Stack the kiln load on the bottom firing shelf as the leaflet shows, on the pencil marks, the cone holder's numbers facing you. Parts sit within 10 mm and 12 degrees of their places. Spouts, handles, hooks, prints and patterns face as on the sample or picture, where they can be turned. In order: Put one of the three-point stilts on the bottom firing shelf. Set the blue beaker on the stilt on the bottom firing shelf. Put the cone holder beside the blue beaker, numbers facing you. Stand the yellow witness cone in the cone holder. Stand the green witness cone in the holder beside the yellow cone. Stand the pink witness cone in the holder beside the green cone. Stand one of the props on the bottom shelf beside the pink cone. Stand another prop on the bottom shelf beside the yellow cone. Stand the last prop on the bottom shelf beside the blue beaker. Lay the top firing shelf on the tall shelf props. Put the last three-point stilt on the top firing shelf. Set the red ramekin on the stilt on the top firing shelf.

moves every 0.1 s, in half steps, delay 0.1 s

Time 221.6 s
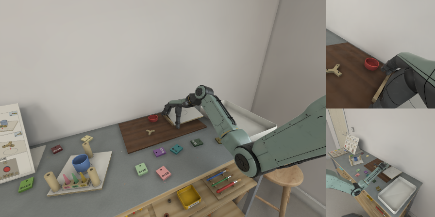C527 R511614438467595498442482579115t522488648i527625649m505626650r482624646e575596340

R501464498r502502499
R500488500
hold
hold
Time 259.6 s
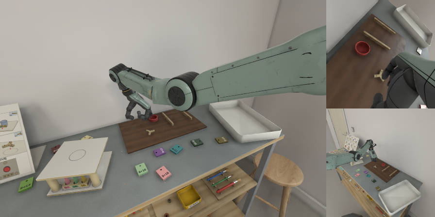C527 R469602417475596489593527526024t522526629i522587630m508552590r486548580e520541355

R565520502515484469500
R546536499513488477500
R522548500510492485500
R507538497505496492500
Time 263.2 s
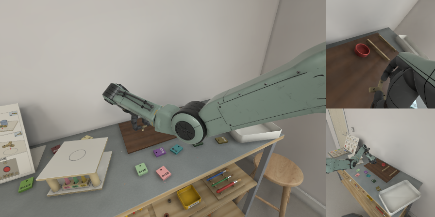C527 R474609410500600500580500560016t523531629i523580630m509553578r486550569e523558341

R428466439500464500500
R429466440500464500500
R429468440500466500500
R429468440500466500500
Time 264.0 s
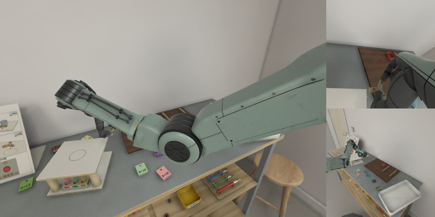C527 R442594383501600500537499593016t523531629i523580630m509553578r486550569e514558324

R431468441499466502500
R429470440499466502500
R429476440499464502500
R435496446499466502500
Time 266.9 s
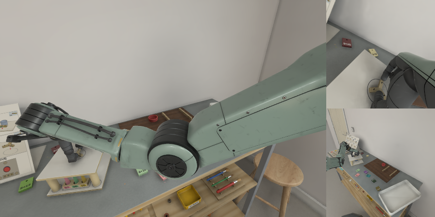C527 R417603362500600500490500599016t523531629i523580631m509553578r486551569e508555313

Rt500498500i500501500
Rt500497500i500501500
Rt500494500i499505500m500500501
Rt500496500m500499506r500499505
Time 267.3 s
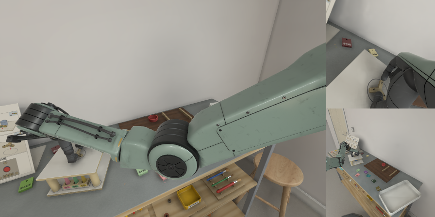C527 R417603362500600500490500599020t523529629i523582631m509553578r486550569e508555313

Rm499500507r500499507
Rt500501500m499500507r500498507
R502484501m500500506r500499506
R502458501
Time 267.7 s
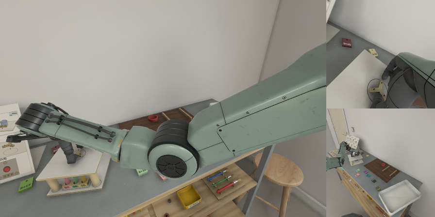C527 R417602362500600500490500599024t523526629i522586631m508553586r487548576e508555313

R500438500m500500503
R500430500
R500446500
R500474500
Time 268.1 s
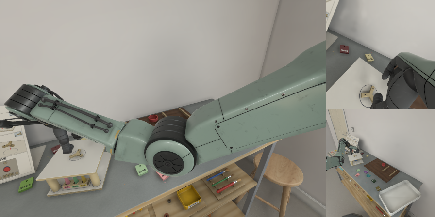C527 R417589362499600500490500599024t523526629i522586631m508552589r487548579e507553313

hold
hold
hold
Rt500497504i500505506m500500505
Rt500488514i501517516m499506525
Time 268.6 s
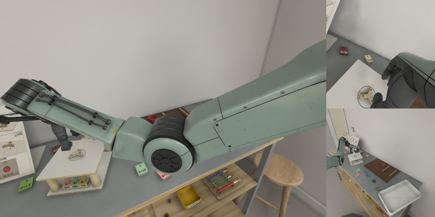C527 R417588362500600500490500599024t523526629i522586631m508552590r487548579e506552313

Rt501473519i503529518m498532550
Rt498467513i508527511m499560551
Rt498475504i507519502m500563531
Rt497488499i505508499m503537508
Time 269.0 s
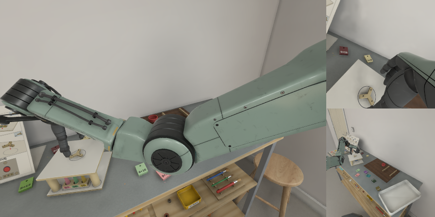C527 R417588362500600500490500599094t522495649i527619650m506596647r487548579e506552313

Rt498496499i502504499m502518500
hold
hold
R515504521t500501500i500495501m500497500
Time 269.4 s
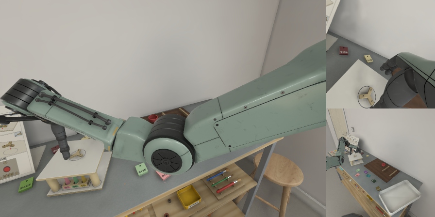C527 R417588362500600500490500599115t519488648i531626649m508625650r487548579e506552313

R533506545t500505501i500492501m500493500
R548510565t500508501i500490500m500490500
R558510576t500510501i500490500m500489500
R562512581500502500500t500510500i500490500m500489500
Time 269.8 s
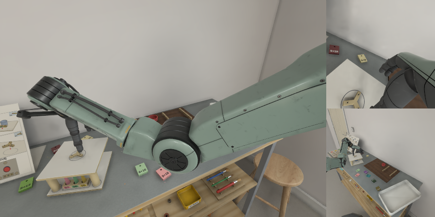C527 R425589373500600500490500599102t520494649i531615650m508616650r487548579e510556317

R561512583t500511500i500490500m500489500
R561512583t500510500i500495500m500495500
R562514581t500504500i500495500m500495500
R562512581t500503500
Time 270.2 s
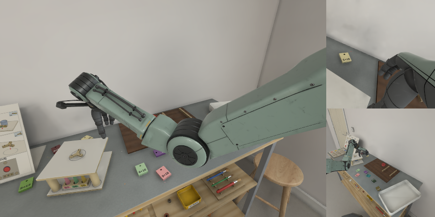C527 R439592391500600500490500600079t520507649i530605650m508605650r487548579e519563326

R562512581500502500500t500499500i500499500m500499500
R562512581t500510500i500495500m500495500r500500499
R561514583t499500500i500499500m500499500r500500501
R559512581t500501500i500499500m500499500
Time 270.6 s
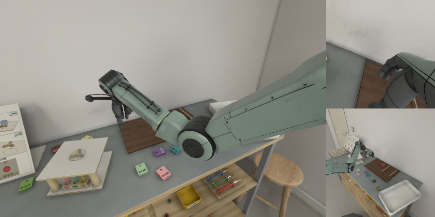C527 R453595409500600499491501600069t520512649i530600650m508601650r487548579e527566334

R560512580i500502500m500501500r500500501
R562512581501502498500m500501500
R562512581
R559510581
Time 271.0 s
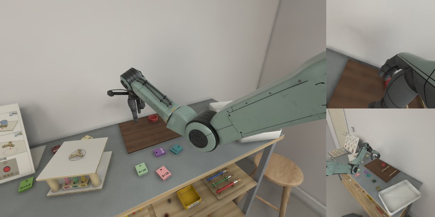C527 R466598427501600499492501600072t520511649i530602650m508601650r487548580e533566342

R560512580502502501500
R558514576
R552516570
R538522551
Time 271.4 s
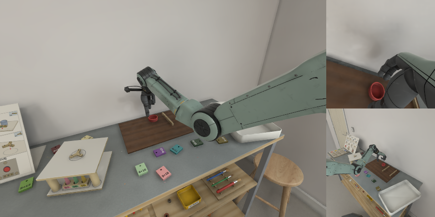C527 R479601445500600499493501600072t520511649i530602650m508602650r487548580e539564351

R526526534
R512518515
hold
hold
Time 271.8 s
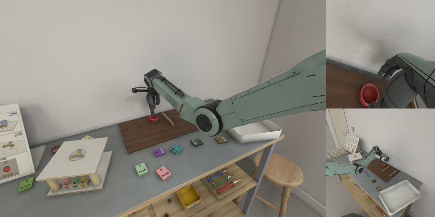C527 R484605451500600500493500600072t520511649i530602650m508602650r487548580e542563355

hold
hold
hold
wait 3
R498518499
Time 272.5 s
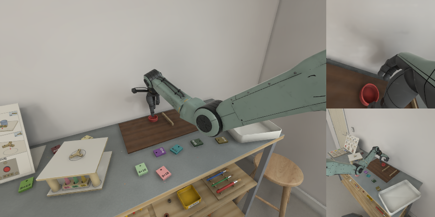C527 R484605451500600500493500600072t520511649i530602650m508602650r487548580e542563354

R498538499
R500548500
R500544500
R500536500
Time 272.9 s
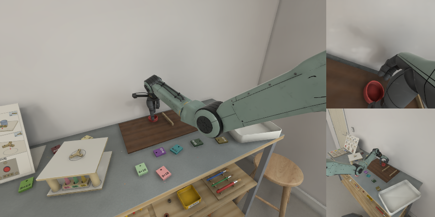C527 R484613451500600500493500600072t520511649i530602650m508602650r487548580e543564354

R500524500
R500510500
R501504498
hold
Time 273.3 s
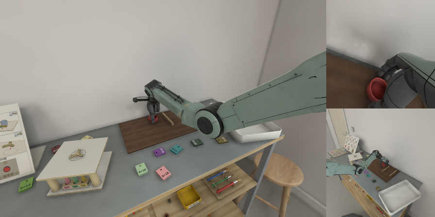C527 R484618451500600500493500600072t520511649i530602650m508602650r487548580e543565353

hold
Rt500501500i500499500m500498500
Rt500504500i500495500m500495500
hold
Rt500504500i500495500m500495500
Rt500503500i500495500m500495500
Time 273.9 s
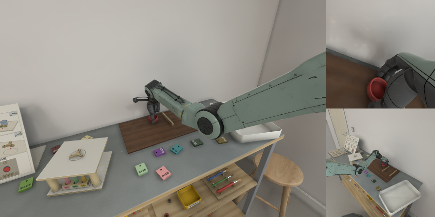C527 R484618451500600500493500600065t520513649i530598650m508598650r487548580e543565353

Rt500504500i500495500m500495500
Ri500495500m500495500
Rt500504500i500495500m500495500
Rt500504500i500495500m500495500
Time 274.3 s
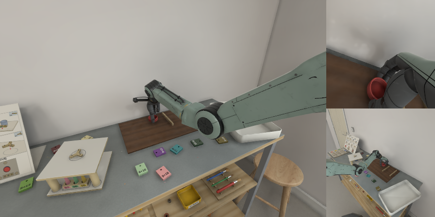C527 R484618451500600500493500600055t520517649i530592650m508592650r487548580e543565353

Rt499500500i500495500m501500500
Rt500504499i500499499m500499499
Rt500509499i500498499m500497499r500500497
Rt501515498i500496499m500494499r500500496
